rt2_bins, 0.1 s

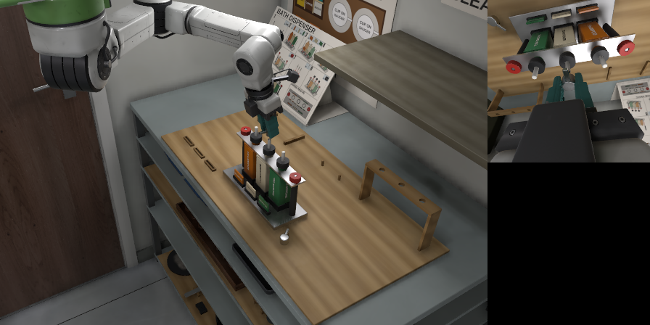R 765 -46 229, 26 1 -97, -2 100 1, 22. Base. Camera 154 -934 950, 41 68 -61, 86 -51 0

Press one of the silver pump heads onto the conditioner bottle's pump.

0 128 127 125 128 128 128 220 128 128 128
